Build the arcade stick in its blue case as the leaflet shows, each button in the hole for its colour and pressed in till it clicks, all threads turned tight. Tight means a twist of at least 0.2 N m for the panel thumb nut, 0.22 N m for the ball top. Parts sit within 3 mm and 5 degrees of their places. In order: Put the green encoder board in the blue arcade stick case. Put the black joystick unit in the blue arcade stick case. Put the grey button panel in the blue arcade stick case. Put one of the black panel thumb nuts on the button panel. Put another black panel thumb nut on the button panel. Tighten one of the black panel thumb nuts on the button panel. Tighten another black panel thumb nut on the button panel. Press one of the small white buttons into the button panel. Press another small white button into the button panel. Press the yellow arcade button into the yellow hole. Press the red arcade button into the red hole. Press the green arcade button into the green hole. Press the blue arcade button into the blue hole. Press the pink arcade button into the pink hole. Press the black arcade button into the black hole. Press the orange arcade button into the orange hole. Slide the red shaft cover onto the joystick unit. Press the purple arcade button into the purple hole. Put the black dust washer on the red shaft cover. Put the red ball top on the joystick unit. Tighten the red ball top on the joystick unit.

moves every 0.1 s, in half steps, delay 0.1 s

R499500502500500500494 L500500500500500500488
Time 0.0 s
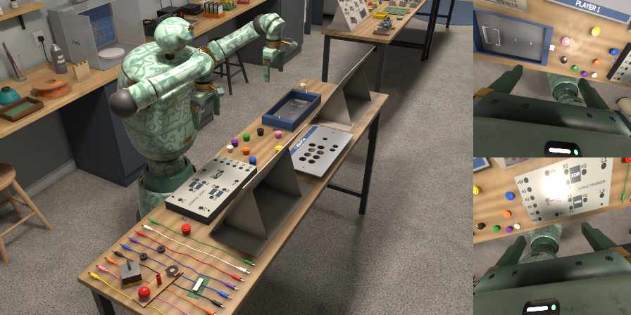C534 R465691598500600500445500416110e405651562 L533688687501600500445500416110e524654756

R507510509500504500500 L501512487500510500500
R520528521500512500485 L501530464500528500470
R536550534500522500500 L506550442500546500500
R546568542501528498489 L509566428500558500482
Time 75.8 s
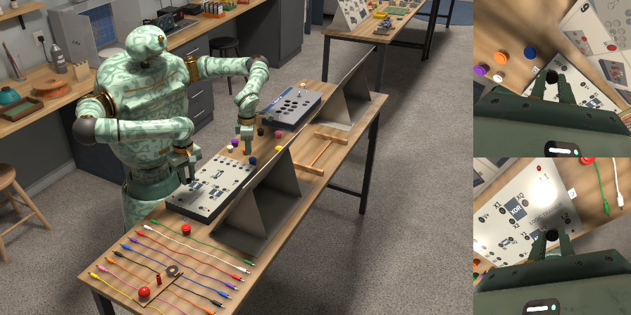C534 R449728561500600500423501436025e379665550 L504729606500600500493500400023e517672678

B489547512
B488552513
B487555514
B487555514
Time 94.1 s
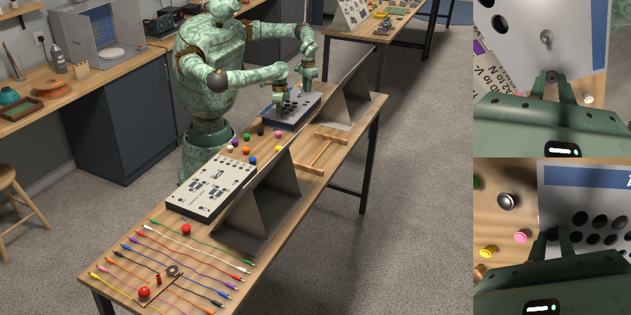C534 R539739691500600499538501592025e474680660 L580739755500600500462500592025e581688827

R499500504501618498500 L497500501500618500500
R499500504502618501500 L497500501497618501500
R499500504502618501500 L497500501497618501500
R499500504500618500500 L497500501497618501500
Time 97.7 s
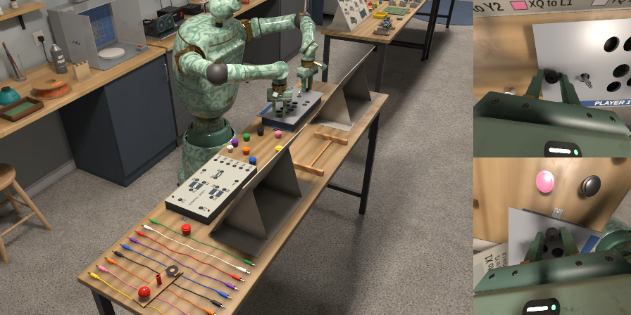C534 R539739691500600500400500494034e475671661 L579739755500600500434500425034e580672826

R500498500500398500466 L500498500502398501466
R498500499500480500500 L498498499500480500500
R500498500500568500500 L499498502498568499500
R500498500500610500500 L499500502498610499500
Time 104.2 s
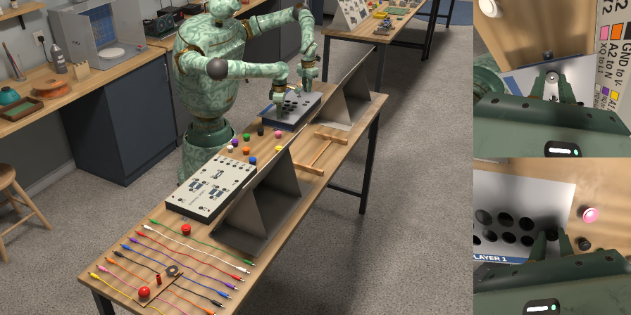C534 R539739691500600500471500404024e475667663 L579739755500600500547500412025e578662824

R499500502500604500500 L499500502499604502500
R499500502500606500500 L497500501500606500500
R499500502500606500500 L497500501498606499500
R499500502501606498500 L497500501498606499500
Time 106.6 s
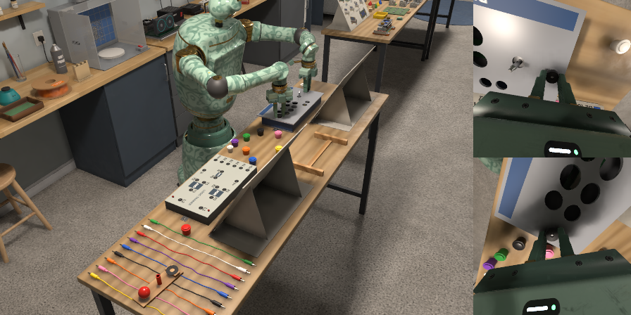C534 R539739691500600499598500518024e474686660 L580740755500600500557500582023e580695826

R499500502500552500500 L497500503499554502500
R499500502500554500500 L497500503499554502500
R499500502500554500500 L497500503499554502500e496524499
R499500502500554500500 L497500503499554502500
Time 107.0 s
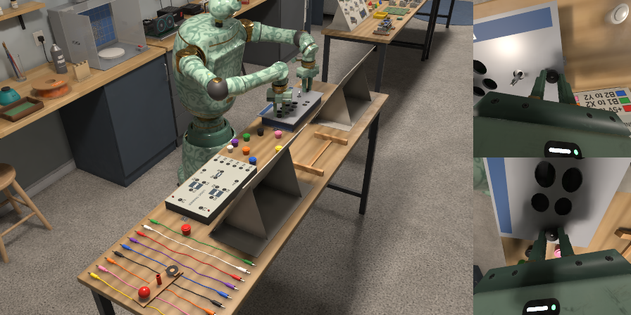C534 R539739691500600499598500479024e474688660 L580740755500600500584500554023e580698826

R499500502502552501500 L497500503499550502500
R499500502502540501500 L497500503499538502500
R499498502500492500500 L499498502500492500500
hold
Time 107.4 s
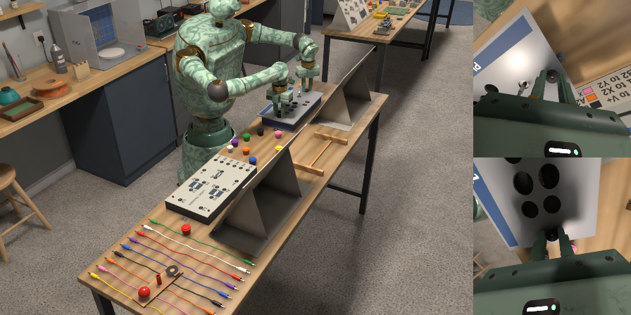C534 R539739691500600500584500446024e474691660 L580740755500600500598500521023e579702825

hold
hold
hold
L499498502500522500500
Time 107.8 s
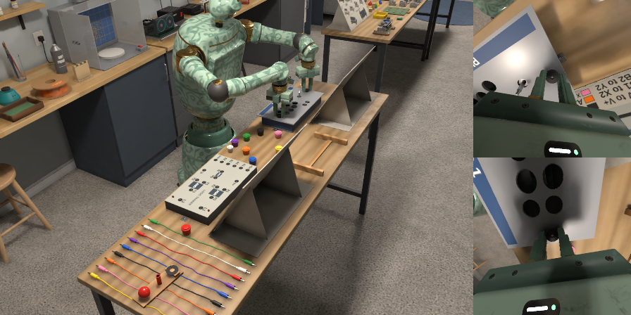C534 R539739691500600500589500454024e474690660 L580740755500600500596500529023e579701825

L499498502500546500500
L499498502500556500500
L499498502500556500500
L499498502500542500500
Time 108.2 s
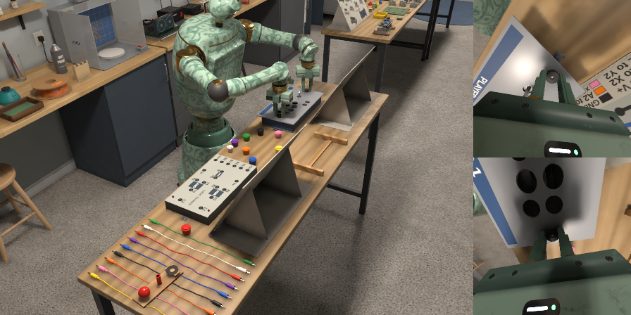C534 R539739691500600500589500454024e474690660 L580740755500600500600500497023e579703825

L499498502500528500500
R499498502500500500500 L499498502500492500500
hold
hold
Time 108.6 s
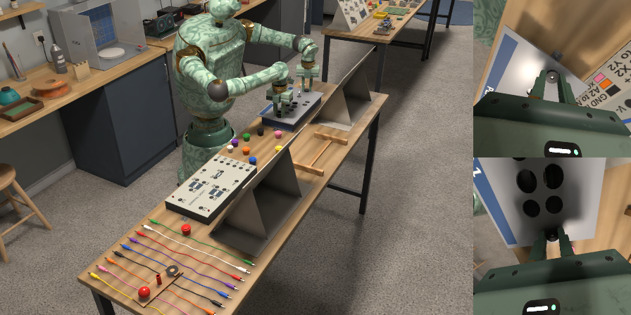C534 R539739691500600500589500454024e474690660 L580740755500600500599500488023e579704824

hold
hold
R499498502500520500500 L499498502500522500500
R499498502500538500500 L499498502500542500500
R499498502500530500500 L499498502500534500500
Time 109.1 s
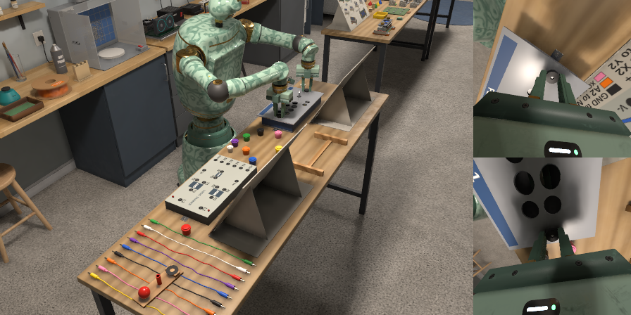C534 R539739691500600500585500447024e474690660 L579740755500600500598500479023e578704824

L500498500500516500500
hold
hold
R497498501500502500511 L500498500500502500511
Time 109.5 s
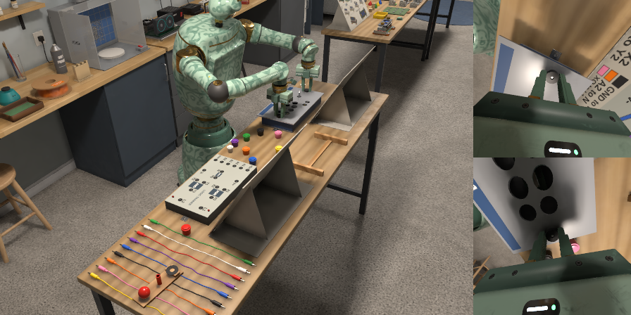C534 R539739691500600500580500440024e475691661 L580740755500600501595500469023e578705824

hold
hold
L497500501
R497498497 L497498503500500500497
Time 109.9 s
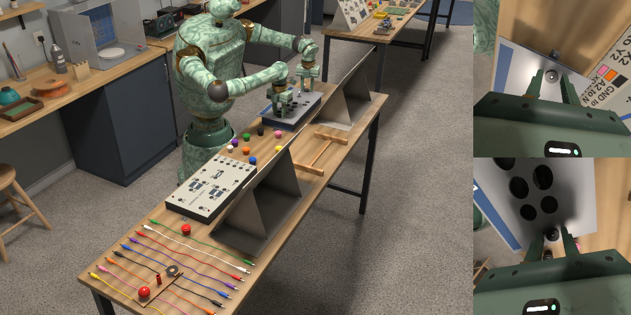C534 R539739691500600500579500439035e474691661 L580739755500600501595500468034e578705824

R484486487 L498486516
R465476473500502500493 L499476530500494500500
R439478452500506500500 L498480532500468500500
R417486432500510500500 L497492523500440500500
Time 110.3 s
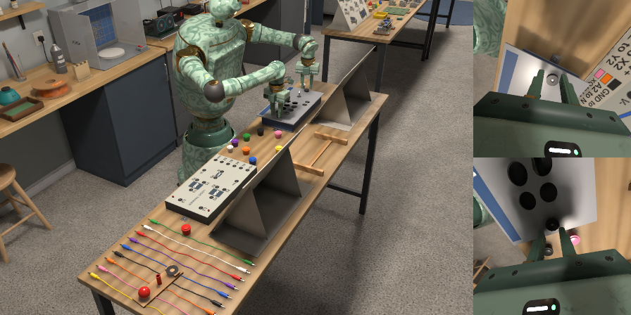C534 R534736687500600500579500438028e471690658 L580737759500600500596500473031e579703827

R406496422500510500500 L498496516500422500500
R405502419500508500500 L500496517500414500500
R403502420500508500500 L501496520500412500500
R401502419500508500496 L498498521502412501496e502480522
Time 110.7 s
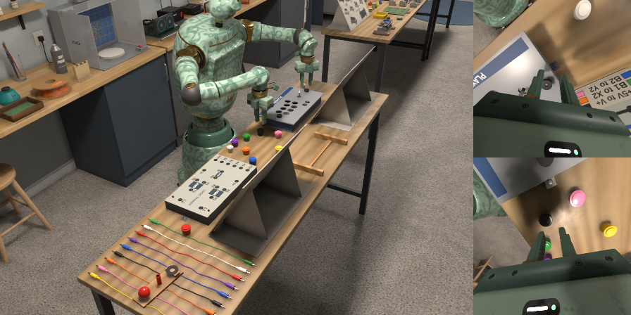C534 R514736670501600500574499433028e448689651 L580736763500600500595500531031e580697833

R403504420501508503500 L498498521502412501500
R403504420499510502500 L500498522500412500500
R410506428500510500500 L499498523500412500500
R422510437500508500500 L499498525502412501500
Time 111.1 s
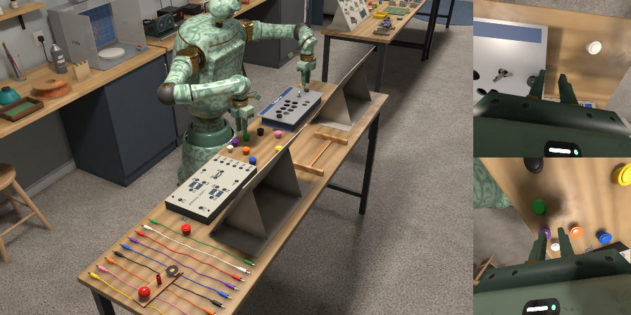C534 R493737654501600500570500428024e424687652 L579736767500600500556500583027e580692838

R444516452 L499500523502412501500
R462522470499502502500 L500500526500412500500
R482514486 L500500528500412500500
R493504495 L500500528502412501500
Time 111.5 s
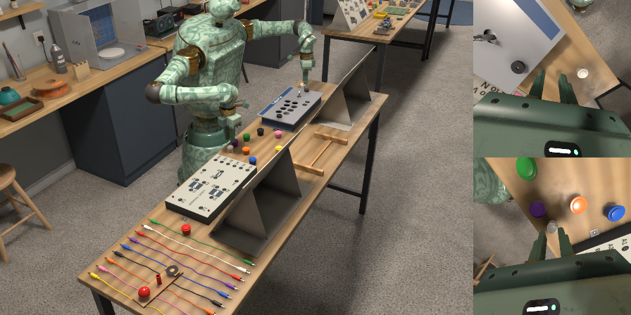C534 R482741645500600501567500426024e411686655 L579736773500600499493501600027e580688844

L500500526502414501500
L499500525502414501496
L498500527500412500500
L499500525500412500500
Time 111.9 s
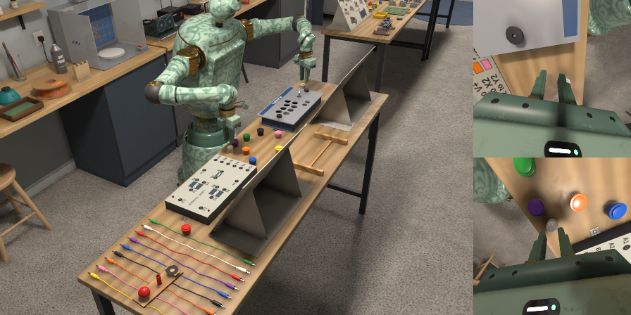C534 R482741644500600500567500426024e411687655 L579736778500600499434500575023e579684850

L499500523502412501500
L500502522502412501500
L498502521502412501500
R499498502 L498502521502412501500
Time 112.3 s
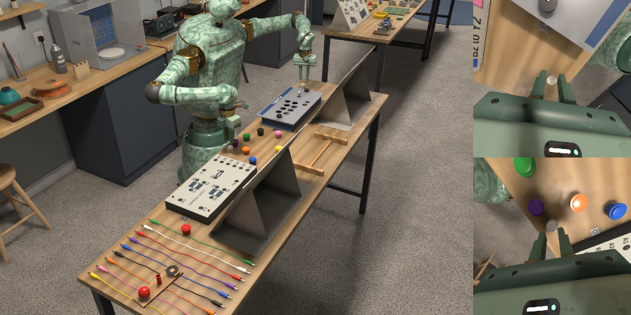C534 R482741644500600500567500426024e411687655 L579737783500600500402500518023e577680855

L499500519500412500500
L500500517500412500500
L500502517500420500500
L500504522502432501500
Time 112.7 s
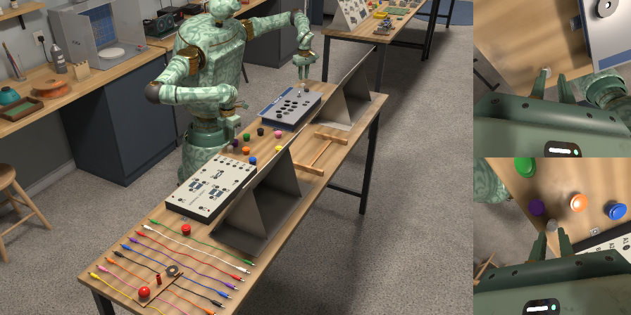C534 R482741645500600500567500426024e411687655 L579737787500600499411500455023e575678859

L500514528502458501500
L498520532
L497514523
L499504508
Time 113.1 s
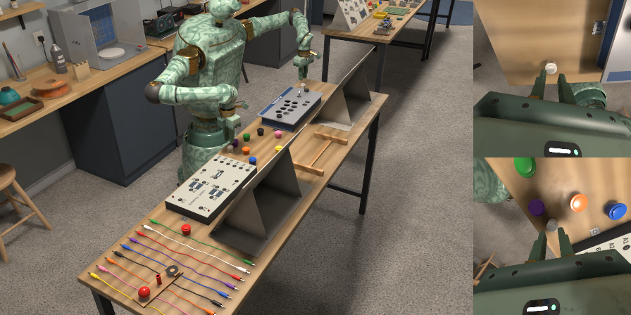C534 R482741645500600500567500426024e411687655 L579740793500600500425500434023e573679864

hold
L500500500500500500500
hold
hold
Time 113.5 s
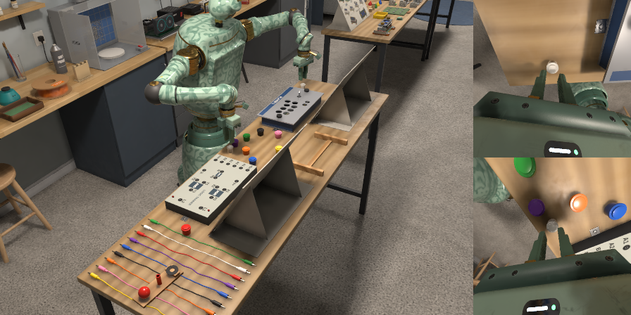C534 R482741645500600500567500426024e411687655 L579741793500600500425500434023e573679865

hold
R500514500 L501514498
R502528501 L501526496
R502530501 L501530496
R500524500 L501526498
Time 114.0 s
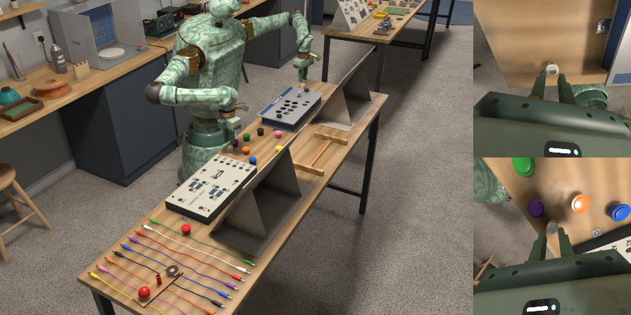C534 R482744645500600500567500426024e411687655 L579744793500600500425500434023e573680864

R499518502 L500518500
R499512502 L499512502
hold
R498504499
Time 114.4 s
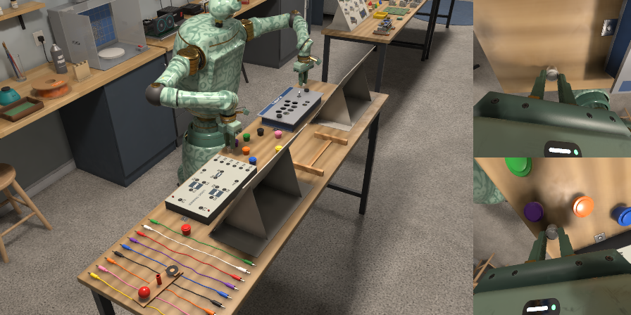C534 R483748645500600500567500426024e412688655 L580748792500600500425500434023e574682863

hold
hold
R500500500 L500500500
R500498500
R498496499 L500498500
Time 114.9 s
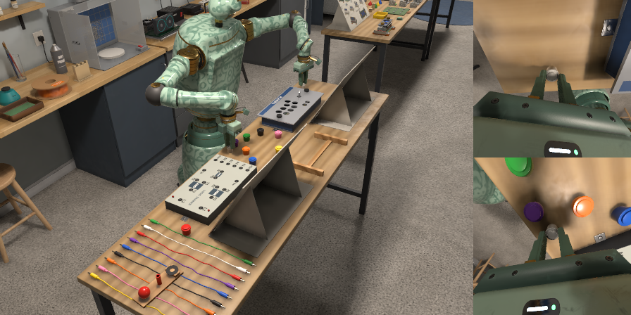C534 R483748645500600500567500426024e412688655 L580748792500600500425500434023e574682864

R497496501500500500477 L499498502500500500477
hold
hold
R500500500
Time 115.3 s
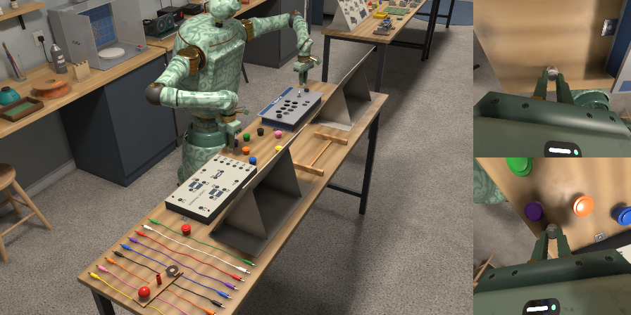C534 R482747645500600500567500426017e411688655 L580748792500600500425500434017e574682864

R500496500
R503472503
R510446508
R537436532
R566444556 L500500500
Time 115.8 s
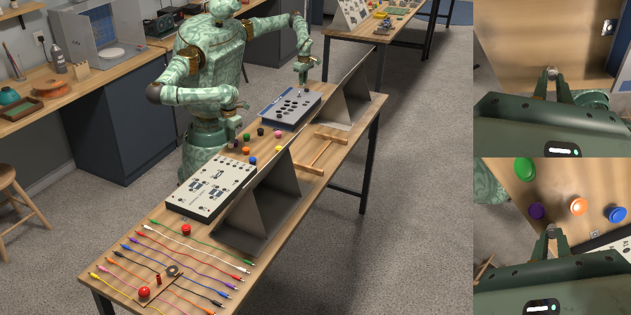C534 R484740646500600500567500426017e412687654 L580748792500600500425500434017e574682864

R586462571e587496481
R594476578e603496485
R597482582
R596484584
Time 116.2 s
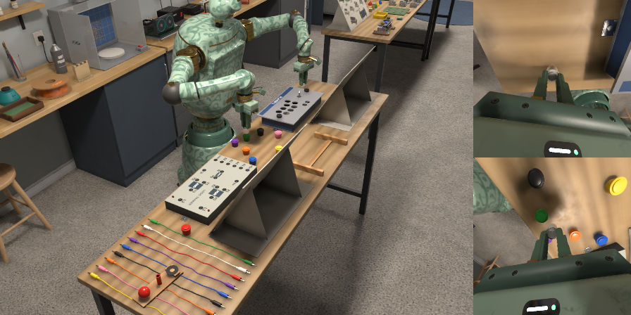C534 R503732661499600500567500426017e430686651 L580748792500600500425500434017e574682863

R598484582
R597486582
R595486581
R597484582
